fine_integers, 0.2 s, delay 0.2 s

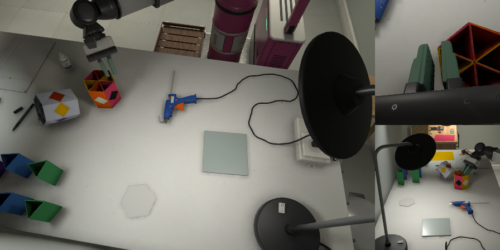R 361 734 881, -43 56 -70, 80 61 0, 13. Camera 42 1204 1485, 5 -46 -89, -99 -15 3
36060,73366,88059,-10652,-21460,-4384,1335

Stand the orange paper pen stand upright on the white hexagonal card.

36033,73354,86662,-10659,-21474,-4392,1335
